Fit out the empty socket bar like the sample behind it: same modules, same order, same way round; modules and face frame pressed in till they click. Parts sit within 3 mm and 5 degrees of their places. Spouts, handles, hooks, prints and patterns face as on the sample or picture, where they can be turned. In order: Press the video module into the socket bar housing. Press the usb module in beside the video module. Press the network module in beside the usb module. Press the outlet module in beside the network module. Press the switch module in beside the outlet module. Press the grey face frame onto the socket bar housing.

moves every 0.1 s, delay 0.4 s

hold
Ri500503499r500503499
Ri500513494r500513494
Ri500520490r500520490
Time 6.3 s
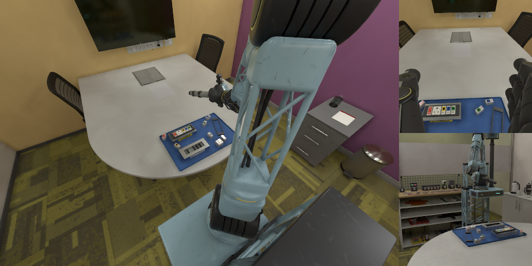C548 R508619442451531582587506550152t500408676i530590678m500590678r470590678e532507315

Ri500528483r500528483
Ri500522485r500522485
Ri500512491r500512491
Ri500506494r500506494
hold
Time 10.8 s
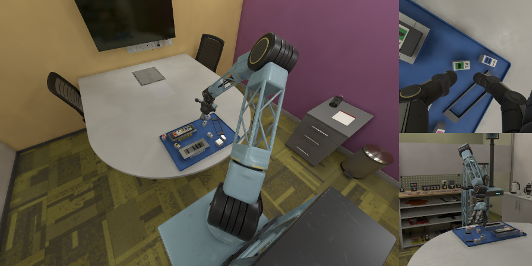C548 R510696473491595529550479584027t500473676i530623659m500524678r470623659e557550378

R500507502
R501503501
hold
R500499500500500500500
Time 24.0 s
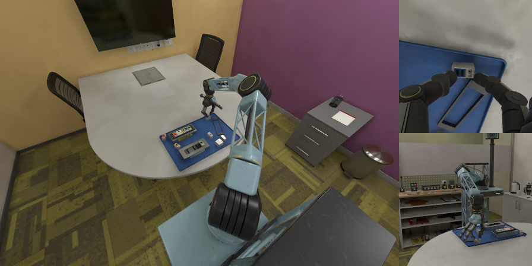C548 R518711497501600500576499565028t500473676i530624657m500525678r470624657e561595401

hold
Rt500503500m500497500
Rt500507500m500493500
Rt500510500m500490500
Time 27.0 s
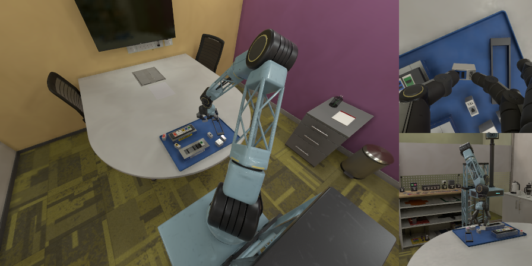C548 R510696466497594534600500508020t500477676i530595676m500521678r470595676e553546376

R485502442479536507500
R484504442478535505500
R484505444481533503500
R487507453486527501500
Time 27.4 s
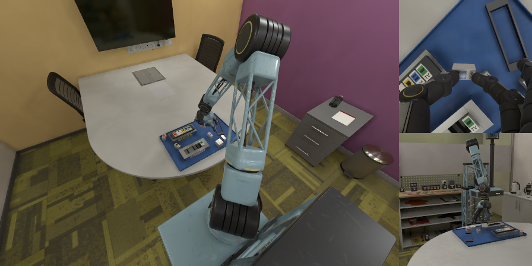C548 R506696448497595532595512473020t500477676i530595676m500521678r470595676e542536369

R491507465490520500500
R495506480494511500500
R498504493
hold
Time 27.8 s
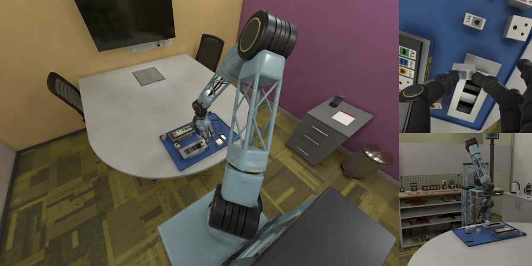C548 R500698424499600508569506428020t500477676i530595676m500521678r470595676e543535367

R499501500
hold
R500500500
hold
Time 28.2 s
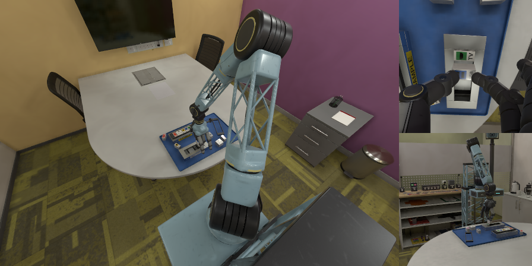C548 R498700414500600499554499416020t500477676i530594676m500521678r470595676e541535367

R500503500
R501506500500501500500
R501508500
R500507500
R499506500
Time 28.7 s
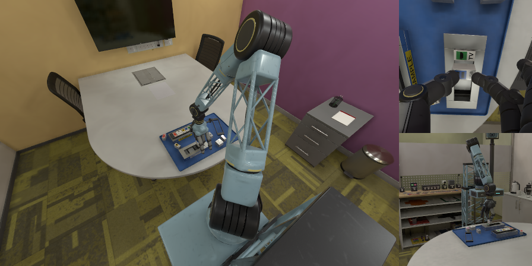C548 R498700414500600499555499416020t500477676i530594676m500521678r470595676e541535368

R500505500
R500504500
R500503500
R500502500
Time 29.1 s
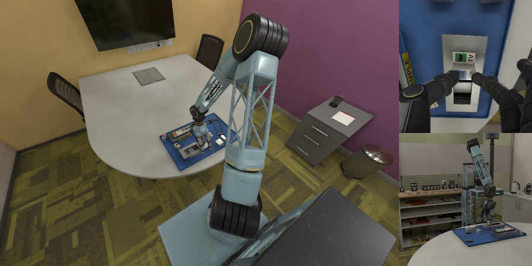C548 R498703414500600499554499416020t500477676i530594676m500521678r470595676e541537370

hold
hold
R500500500
R500503500
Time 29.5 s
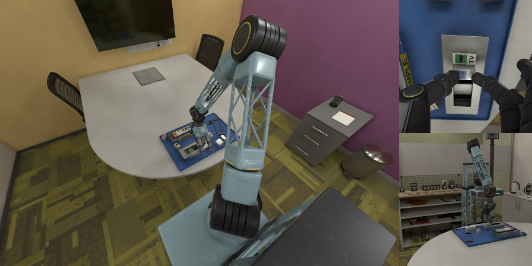C548 R498705414500600499554499416020t500477676i530594676m500521678r470595676e540538371

R500506500
R500509499
R500510499
R500511499
R500511499
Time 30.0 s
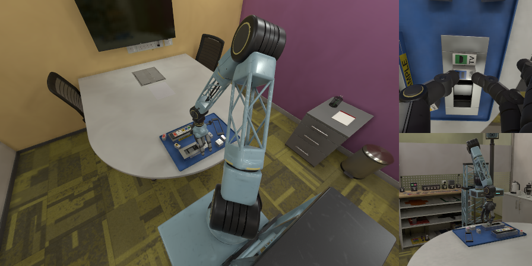C548 R498705415500600499554499416020t500477676i530594676m500521678r470595676e540538371

R500514499
R500516499
R500512499500500499500
R500512499
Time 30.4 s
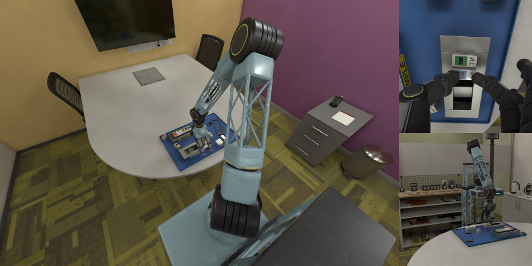C548 R498707415500600499554500416020t500477676i530594676m500521678r470595676e539539373

hold
hold
R500507500t500527487i500503499m500459478r500503499
R500502500t500515494i500513493m500475489r500513493
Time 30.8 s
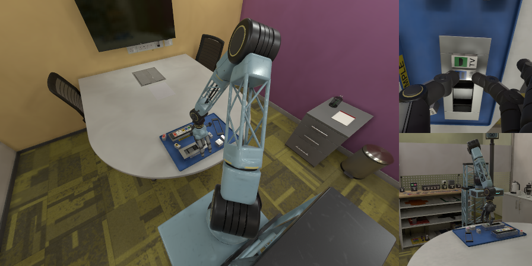C548 R498709415500600500554500416021t500477676i530594676m500521678r470595676e538540374

R500500500t500502499i500524486m500496498r500524486
R499497500t500496500i500521487m500503500r500521487
R495491500500499500500i500515489m500504500r500515489
R488486500500496500500t500496501i500510492m500505501r500510492
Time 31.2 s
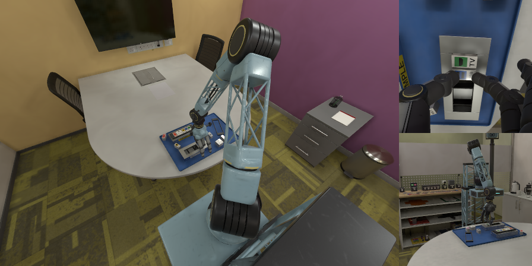C548 R498709415500600500554500416021t500477675i530595676m500521678r470595676e538540374

R475487501500492500500m500502500e490495497
R461491501500488500500t500499500
R452497501500485500500
R450502501500483500500
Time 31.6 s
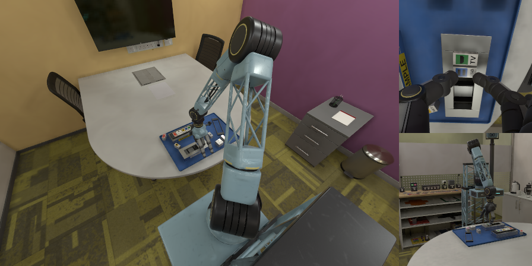C548 R497706414500600499555499416026t500474675i530619661m500524678r470619661e538539372

R449506502500483500500
R450507502500484501500
R458505501500487501500
R470503501501490501500
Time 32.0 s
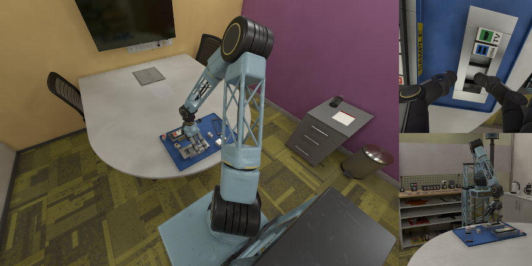C548 R481703415500600499569499428028t500473676i530625657m500525678r470625657e533539373

R483502500
hold
R500500500500500500500
hold
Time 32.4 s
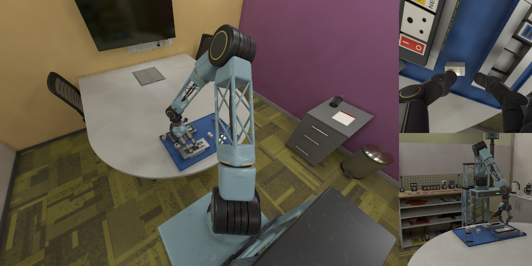C548 R463706415501600499582499443028t500473676i530625657m500525678r470625657e524545379

hold
R499507501
R498514503
R498517503500501500500
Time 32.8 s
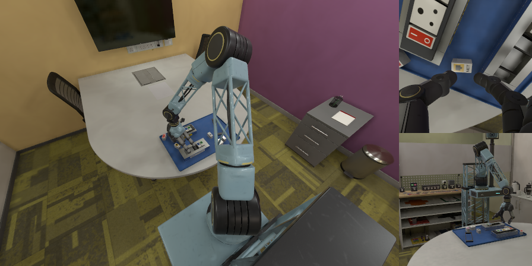C548 R460706415500600500584500446028t500473676i530625657m500525678r470625657e521546380

R499513502
R500508500
R500506500
hold
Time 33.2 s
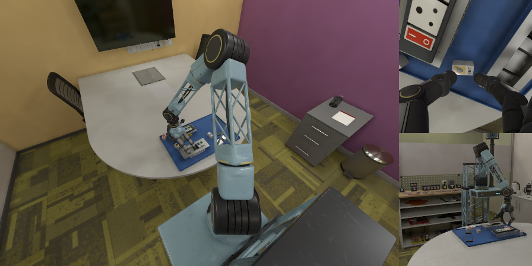C548 R459709416500600500584500446028t500473676i530625657m500525678r470625657e520548382

hold
hold
hold
Rt500503500m500497500
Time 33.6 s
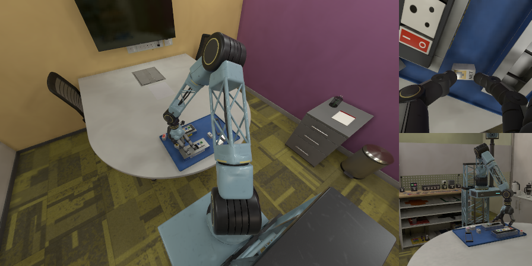C548 R459713416500600500584500445028t500473676i530625657m500525678r470625657e519551384

Rt500506500m500494500
Rt500510500m500491500
Rt500503499i500499501m500496499r500499501
R500500500t500512495i500497503m500481492r500497503
Rt500523489i500494506m500465482r500493506
Rt500530485i500491508m500456474r500491508
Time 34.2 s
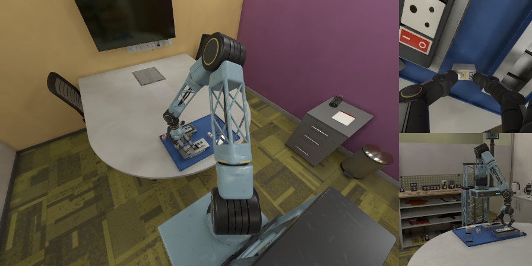C548 R459713416500600500584500445022t500476676i530625657m500521678r470625657e519551384

Ri500491507r500492507
Ri500491507r500492506
Ri500493505r500492505
Ri500493505r500494504
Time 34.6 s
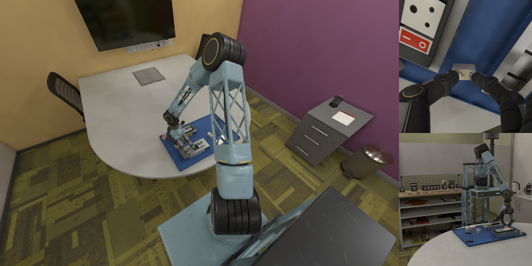C548 R459713416500600500584500445021t500477676i530621660m500521678r470621661e519551384

Ri500496503r500493504
Ri500497502r500492505
R502494499
R506483499500502500500i500499500r500494503e508487490
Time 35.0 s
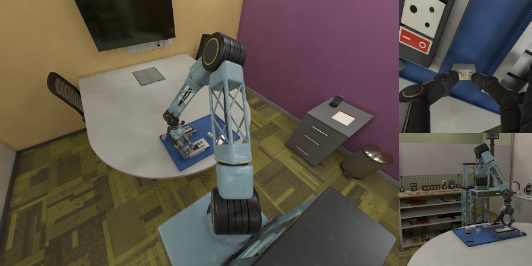C548 R459713416500600500584500445020t500477676i530611668m500521678r470610669e519551384

R516472497500506500500e514478482
R529468495500510500500e521472476
R539473493499513500500i500505497r500497501e525473475
R543481493499515500500
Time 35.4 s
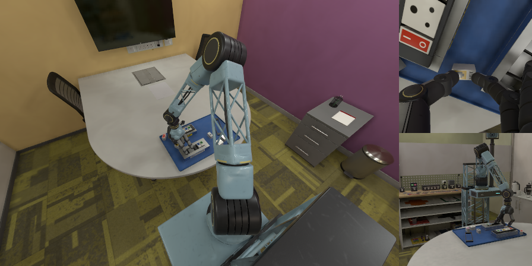C548 R459713416500600500584500445020t500477676i530606672m500521678r470603673e519550383

R544490493499516500500r500496501
R544497492500517500500
R541502493500515499500
R532504494499511499500
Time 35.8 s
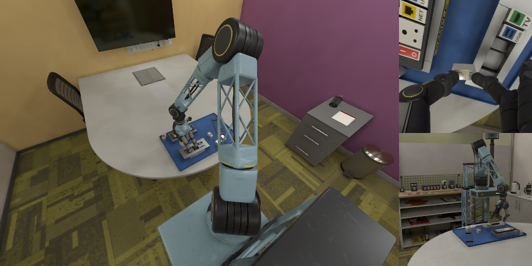C548 R471700414500600500574500433020t500477676i530603673m500521678r470598675e526540375

R521504496499507499500
R510503498
R502502500500501500500
hold
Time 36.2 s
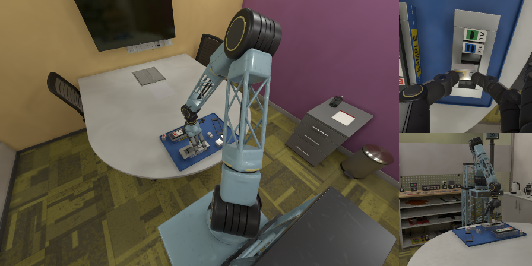C548 R488699412500600500558500419020t500477676i530607671m500521678r470595676e534534368

R500500500
hold
hold
R500503500
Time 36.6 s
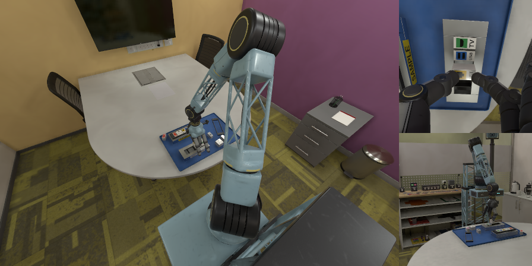C548 R493700411500600499554499416020t500477676i530608671m500521678r470595676e536534367

R500506500
R500508500
R501507500
R501506500
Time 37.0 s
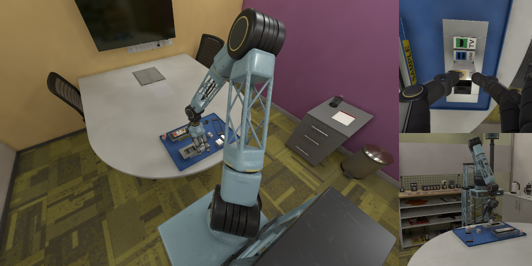C548 R492700411500600499554499416020t500477676i530608671m500521678r470595676e536534367

R500505500
R499504500
R500503500
hold
